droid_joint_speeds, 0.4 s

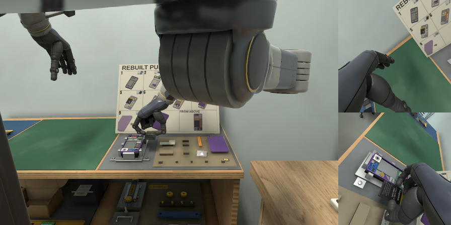R joints 36 80 -94 79 108 -57 -51, 511 -65 49, 2 -1 -100, 8 100 -1, 20, tips 17 22 107, 17 70 108, 6 45 62, -10 42 56, -22 42 51. L joints 52 99 -64 107 75 -91 53, 490 190 271, 0 0 -100, -100 0 0, 96, tips 15 12 123, 21 -106 124, 4 -106 125, -13 -107 122, -28 -104 102. Torso joints 581. Base. Camera -192 -174 362, 95 6 -31, 5 -100 -3

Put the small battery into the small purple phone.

[-0.32, -0.01, -0.10, 0.05, -0.17, 0.23, 0.33, 0.95, 0.000, 0.000, 0.000, 0.000, 0.000, 0.000, 0.000, 0.000, 0.000, 0.000, 0.000, 0.000, 0.000, 0.000, 0.000, 0.00, 0.00, 0.00, 0.00, 0.00, 0.00, 0.00, 0.00, 0.000, 0.000, 0.000, 0.000, 0.000, 0.000, 0.000, 0.000, 0.000, 0.000, 0.000, 0.000, 0.000, 0.000, 0.000, -0.001, 0.000, 0.000, 0.000]
